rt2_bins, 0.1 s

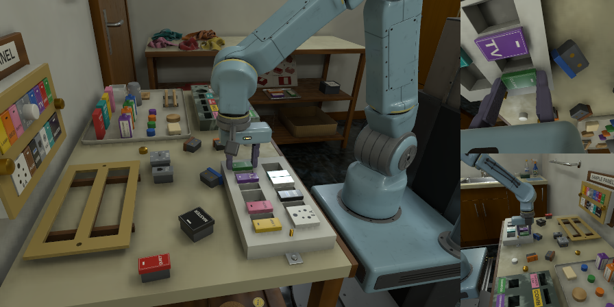R 456 33 44, 0 0 -100, 100 0 0, 43. Camera 576 600 388, -17 -86 -48, -98 19 2

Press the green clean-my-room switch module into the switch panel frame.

0 128 128 128 128 128 128 48
